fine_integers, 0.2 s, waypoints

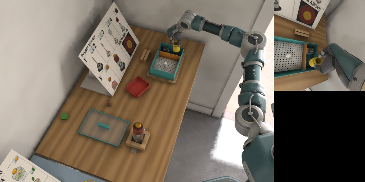R 118 -787 126, -21 12 -97, 41 -89 -20, 15, tips 16 26 124, 15 67 125, 6 45 63, -10 43 56, -22 42 51. Base. Camera 570 196 1205, -13 -55 -82, -97 23 0
11799,-78731,12575,-28910,-6595,2663,1495,1647,2596,12385,1527,6713,12510,645,4467,6276,-1047,4304,5620,-2208,4195,5102,0,0,0

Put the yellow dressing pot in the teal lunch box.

11783,-78764,9910,-28918,-6601,2640,43,1547,3496,12185,1640,5836,12310,646,4475,6278,-1068,4331,5612,-2171,4195,5097,-10,-4,4
